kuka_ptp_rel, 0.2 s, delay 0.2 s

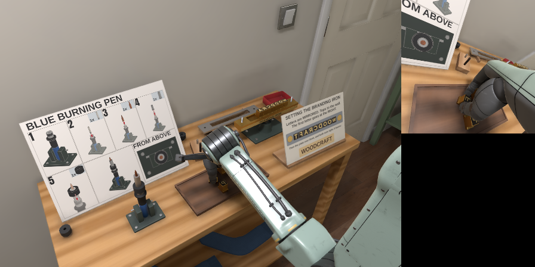R joints -21 -3 110 -23 -78 39, 535 105 858, 0 0 -100, 94 -33 0, 6, tips 19 37 148, 21 71 150, 8 54 76, -13 52 68. Torso joints 716. Base. Camera -63 294 1532, 75 -19 -63, -26 -96 -2

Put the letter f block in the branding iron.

GRIP(11.7)
SET_thumb({thumb_x -0.2, thumb_y -3.7, thumb_z 0.1})
SET_index({index_x -0.9, index_y 2.9, index_z 0.1})
